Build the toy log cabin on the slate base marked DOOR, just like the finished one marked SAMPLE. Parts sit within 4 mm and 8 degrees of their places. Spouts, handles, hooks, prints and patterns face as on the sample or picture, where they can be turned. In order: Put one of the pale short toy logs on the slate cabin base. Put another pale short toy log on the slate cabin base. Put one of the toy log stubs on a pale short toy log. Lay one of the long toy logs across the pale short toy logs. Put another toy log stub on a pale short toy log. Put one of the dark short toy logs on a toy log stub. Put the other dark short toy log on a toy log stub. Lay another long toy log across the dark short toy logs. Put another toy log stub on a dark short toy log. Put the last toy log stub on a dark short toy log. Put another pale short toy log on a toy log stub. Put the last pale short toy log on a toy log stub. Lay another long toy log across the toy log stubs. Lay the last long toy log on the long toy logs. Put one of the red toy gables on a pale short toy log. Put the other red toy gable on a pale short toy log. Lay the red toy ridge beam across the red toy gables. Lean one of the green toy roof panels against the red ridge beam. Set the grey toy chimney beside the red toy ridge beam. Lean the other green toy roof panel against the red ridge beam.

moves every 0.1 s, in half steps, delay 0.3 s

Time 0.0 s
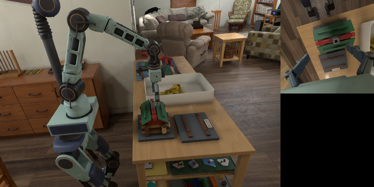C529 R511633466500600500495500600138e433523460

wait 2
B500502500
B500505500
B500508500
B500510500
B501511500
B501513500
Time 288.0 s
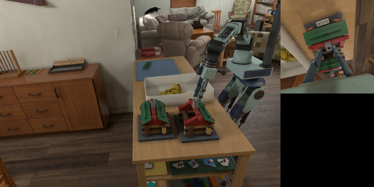C529 R571636473474597499501499400042e644561542

R457516611493534498500
R457520611493532498500
R455520612493532498500
R455520612493534498500
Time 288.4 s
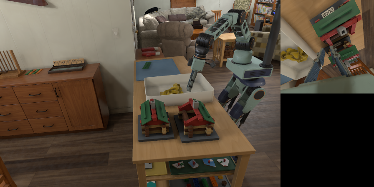C529 R563633495475597499478493403023e643549554

R455520612493534498500
R457520611494532497500
R457520611494532500500
R457520611494532500500
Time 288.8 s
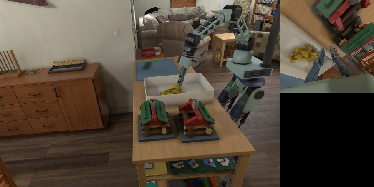C529 R553638519476597499454488412023e641544564

R457518611494534500500
R455520609494534500500
R455522609494532500500
R455520612494532500500
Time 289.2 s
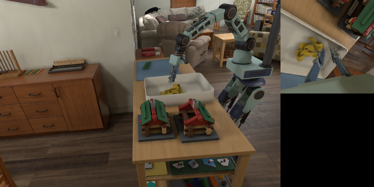C529 R543642543477597501434485426023e636543573

R455520612494532500500
R457520611494532500500
R457520611493534501500
R455520612493534501500
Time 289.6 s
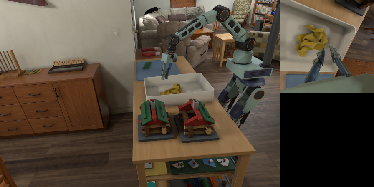C529 R533647567478598502418482446023e629546581

R457520611494532500500
R457520608494532500500
R457526608496534501500
R458536607496534501500
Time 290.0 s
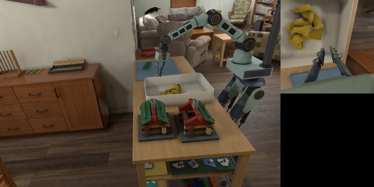C529 R523651592479598502407480470023e620553590

R464554593494532503500
R472572572494530503500
R479576550496528501500
R484568535496522501500
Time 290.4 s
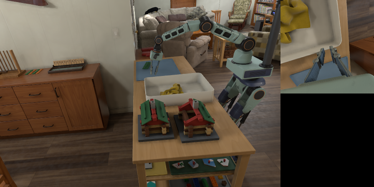C529 R513657615480598503402480495023e611566601

R490550524499514501500
R494530514500510503500
R497514506
R500506503500502500500
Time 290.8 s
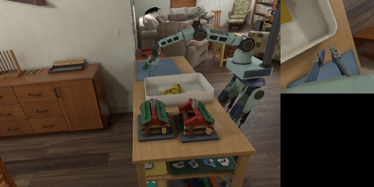C529 R508672628481598503403480516023e605582609

hold
hold
hold
B500499500
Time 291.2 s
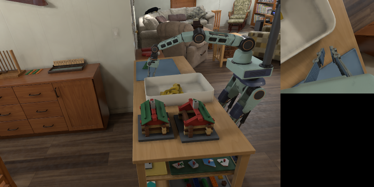C529 R507677630480598504404480521023e604586610

B500497500
B500494500
B500492500
B500489500
B500486500
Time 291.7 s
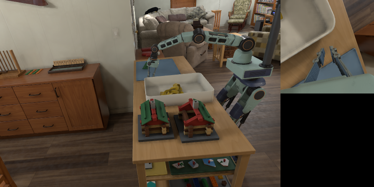C529 R507677630480598504404480521023e604586610

B500483500
B500480500
B500478499
B500476499
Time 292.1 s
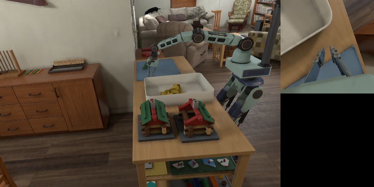C529 R507677635480598504404480521023e604586615

B500474500
B500471500
B500469500
B500468500
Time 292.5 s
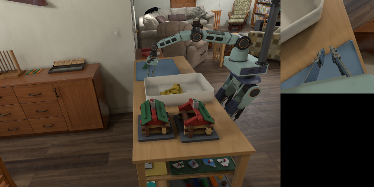C529 R506677645480598504404480521023e603586624

B500467500
B500465499
B500463499
B500462500
